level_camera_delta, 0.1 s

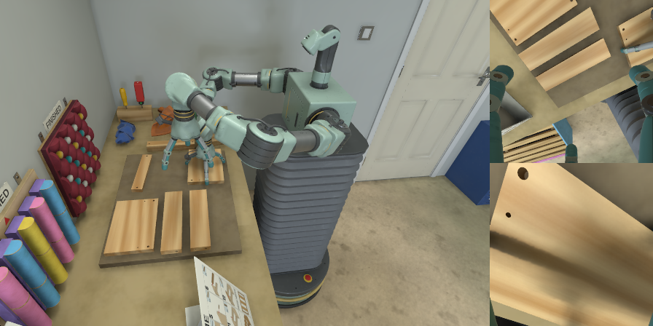R -130 869 1014, 0 100 0, -14 0 99, 142, tips 0 -96 136, 87 49 135, -86 50 135. L -151 575 732, 0 100 0, -16 0 99, 142, tips 0 82 147, 71 -41 147, -71 -41 147. Base. Camera 900, 4 63 78, 100 -6 0

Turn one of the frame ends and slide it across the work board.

R503502499499498500500t499504502i475490512m528493512 L500500500 B500500500
